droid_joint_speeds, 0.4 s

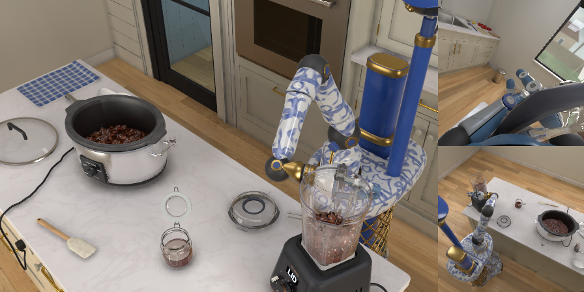R joints 26 22 42 108 70 92 -34, 362 286 1230, -45 89 -2, 89 45 1, 32, tips 0 38 125, 12 13 155, -15 8 155. Torso joints 520. Camera 1230 708 2154, -49 -58 -64, -73 68 -6

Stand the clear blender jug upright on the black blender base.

[0.00, 0.00, 0.00, 0.00, 0.00, 0.00, 0.00, 0.51, 0.000, -0.181, 0.082, 0.109, 0.051, -0.004, -0.103, 0.059, -0.005, 0.000]
